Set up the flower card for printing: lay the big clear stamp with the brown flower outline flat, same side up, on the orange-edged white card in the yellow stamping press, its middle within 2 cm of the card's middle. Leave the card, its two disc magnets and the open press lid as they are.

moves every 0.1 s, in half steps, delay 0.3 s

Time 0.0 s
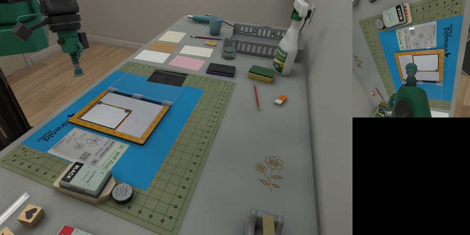C538 R443565370512596475406519528040e420522400

hold
R512500497499504498500
R532502491498512494500
R554502485494516487500
R573502480485516481500
R587504476480514475500
R596506472479512471500
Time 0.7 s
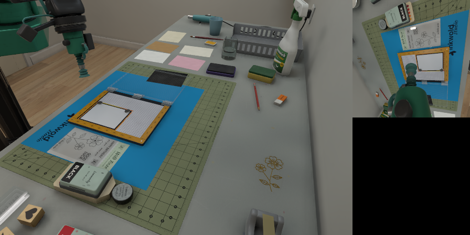C538 R450566368515595472409525534040e425523399

R599508473479508471500
R601508472479504471500
R599508473478502469500
R601508472479500466500
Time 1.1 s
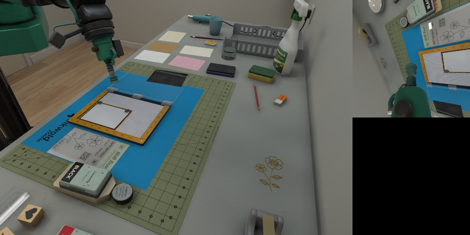C538 R471567363531584456420548536040e437528400

R599512473488502470500
R599514473501508471500
R597516474512510478500
R596516472522512486500
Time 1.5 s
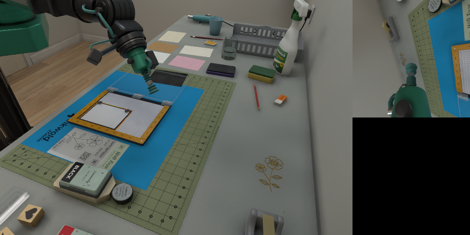C538 R493569357548569445435570530040e450536398

R601520472530512495500
R599526473533508503500
R595528475532506510500
R593532474533506515500
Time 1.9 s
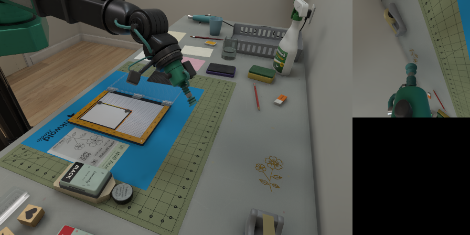C538 R515573351551571451446570546040e471538389

R590538474530508517500
R590546474529508520500
R585556477530510521500
R575566481528510522500
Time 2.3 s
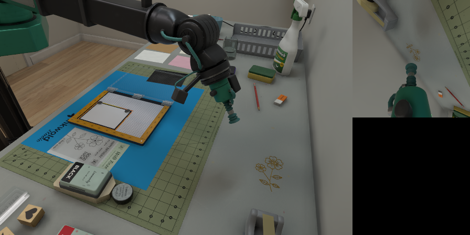C538 R536581345541585468443551564040e496539375

R563572484525510524500
R545572488523512526500
R528566492522512527500
R514556496519512526500
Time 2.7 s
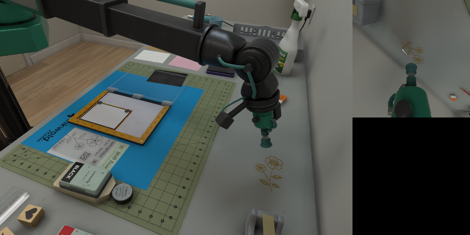C538 R553595341523596484442526577040e521547362

R506538498516510521500
R502522499511508514500
R499512498505504508500
hold
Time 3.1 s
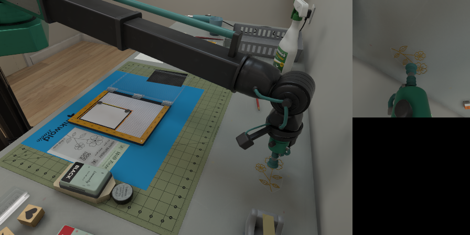C538 R557607339504600497446504584040e535556354

hold
R500500500500500500460
R500502500
R500506500
R500510500
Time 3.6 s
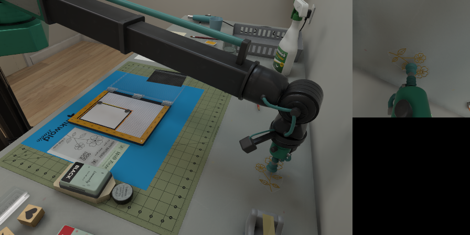C538 R557609339500600500448500585040e537558353

R500510500
R500510500
R500508500
R500508500
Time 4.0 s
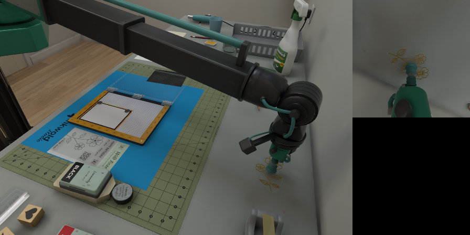C538 R557610339500600500448500585000e537560353

R500510500
R500510500
R500500500
hold
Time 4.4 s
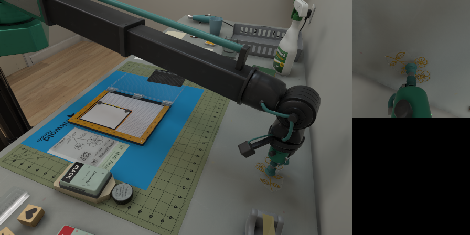C538 R557612339500600500448500585000e537561353

hold
hold
hold
hold
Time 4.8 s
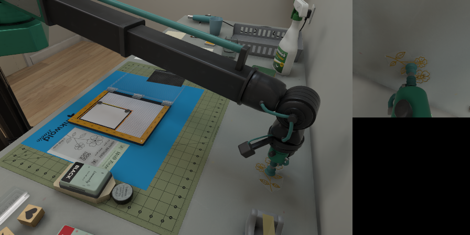C538 R557612339500600500448500585000e537561353

R497486502
R487472506
R467456516502494499500
R448458523502488499500
R432464531500482500500
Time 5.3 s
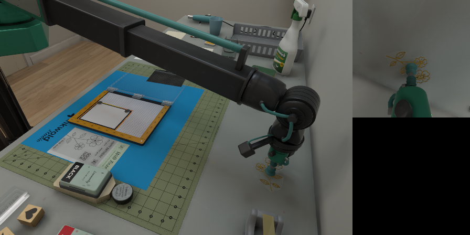C538 R557610340500600500448500585000e535558354

R416466539500476500500
R411472542500470500500
R408478542500468500500
R408484542500466500500
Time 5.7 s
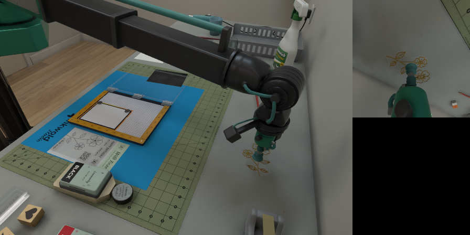C538 R544602345500600500439500579000e521551360

R408488542501466502500
R408490542499468503500
R408492542500468500500
R408494542500468500500
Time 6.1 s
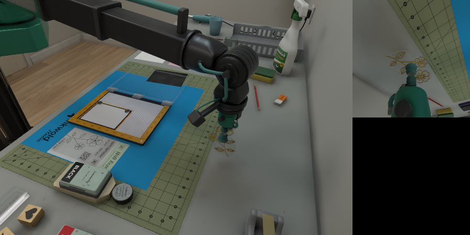C538 R523597354501600500421500561000e500547370

R408498542500468500500
R409500543500466500500
R409500543500468500500
R406502543501468502500
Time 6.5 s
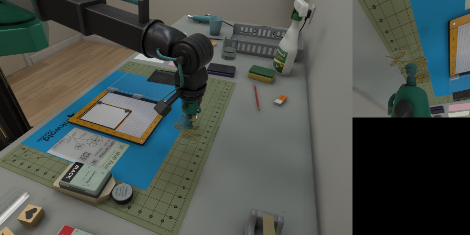C538 R502595364500600500408500540000e480546380

R408504542501468502500
R406508543500466500500
R406510543500466500500
R408512542500468500500
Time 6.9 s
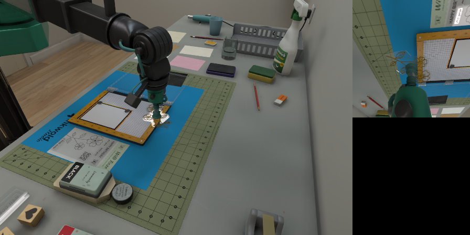C538 R482596373500600500401500516000e460546389

R408518542500468500500
R419522537500468500500
R430526532499468503500
R448526523498470501500
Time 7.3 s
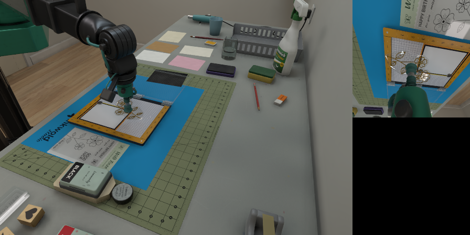C538 R461598382500600500401500490000e439548399

R463528516500474500500
R482522509501482502500
R495514503500490500500
R500508500
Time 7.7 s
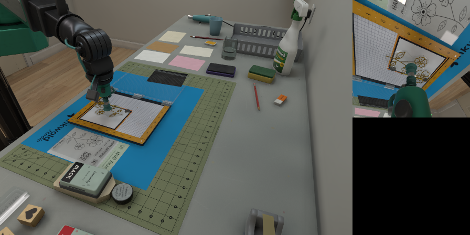C538 R447604389500600500406500467000e428553405

hold
R500500500
hold
hold
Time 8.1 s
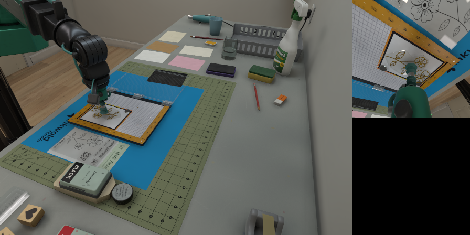C538 R445607389500600500408500460000e427555406

R500504500
R500508500
R500510500500498500500
R500510500
R500510500
R500510500
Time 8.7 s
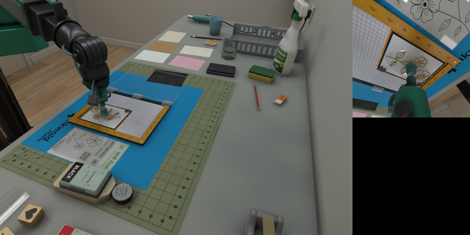C538 R445608389500600500408500460000e427556406

R500510500
R500500500
hold
hold
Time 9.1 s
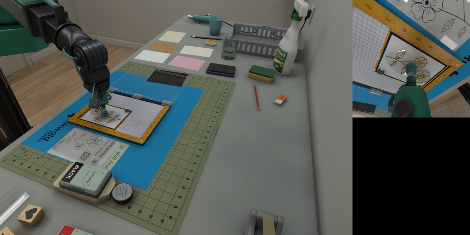C538 R445610389500600500408500460000e427557406

hold
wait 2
R500500500500500500530
hold
hold
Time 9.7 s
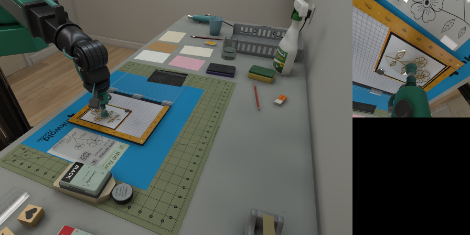C538 R445610389500600500408500460000e427557406

hold
hold
hold
hold
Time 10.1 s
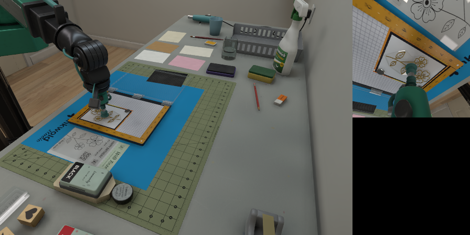C538 R445610389500600500408500460040e427557406

R500490500
R500478500
R502462499497500495500
R504448495491500489500
R506440494485500484500
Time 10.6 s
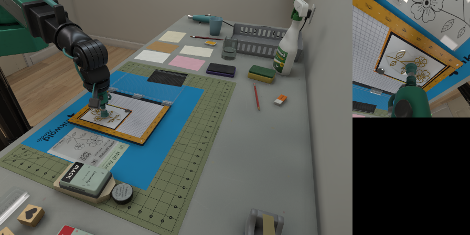C538 R445609389500600500408500460040e427555406

R511436491479500478500
R516436485477500474500
R520442480476500473500
R529446475475500471500
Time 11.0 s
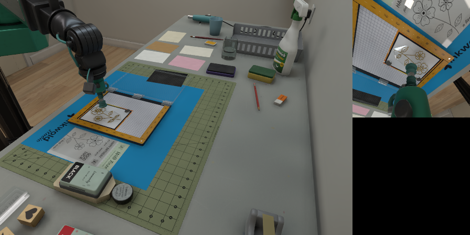C538 R446597388510599491409506459040e422545410

R534450471475500471500
R536458468475500471500
R537466465474500474500
R535474466474500474500
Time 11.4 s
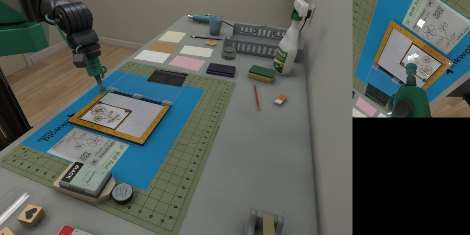C538 R452584384530592474411517457040e419538413

R535478469476500473500
R527486476482500478500
R522490482485500484500
R514494489491500489500
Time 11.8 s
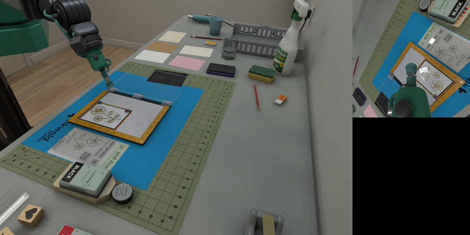C538 R460577376548577457416526453040e418539413

hold
hold
hold
hold
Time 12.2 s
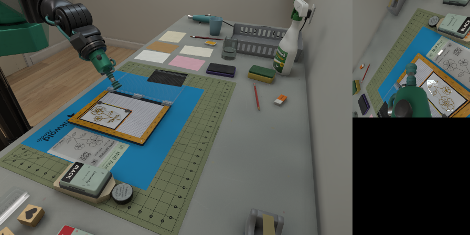C538 R464575373555567451419531451040e419541413

hold
hold
hold
hold
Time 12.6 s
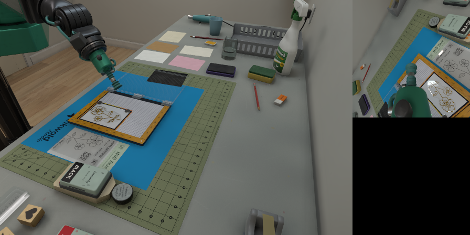C538 R464575373555567451419531451040e419541413

hold
hold
hold
hold
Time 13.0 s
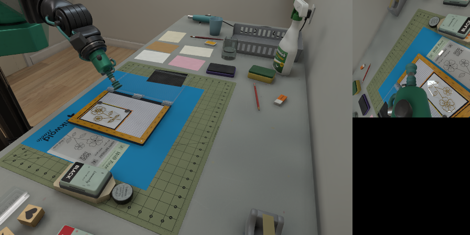C538 R464575373555567451419531451040e419541413

done
